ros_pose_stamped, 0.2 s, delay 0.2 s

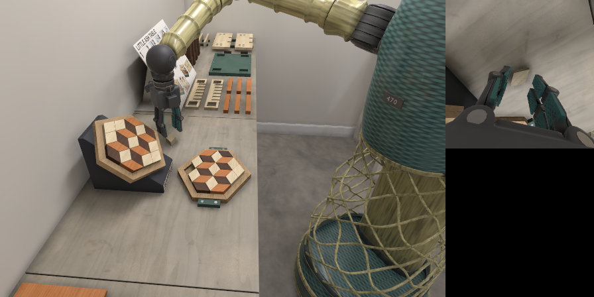R 720 -386 58, 0 0 -100, -97 -24 0, 45. Base. Camera 900 472 584, -33 -74 -58, -92 40 0
pose: {position: {x: 0.7198, y: -0.3855, z: 0.0580}, orientation: {x: 0.788, y: -0.615, z: -0.002, w: 0.001}}
gripper: {position: 0.0452}
base: {forward: 0.0000, left: 0.0000, turn_left: 0.000}

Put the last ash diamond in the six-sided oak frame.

pose: {position: {x: 0.7190, y: -0.3854, z: 0.0529}, orientation: {x: 0.788, y: -0.616, z: -0.001, w: 0.001}}
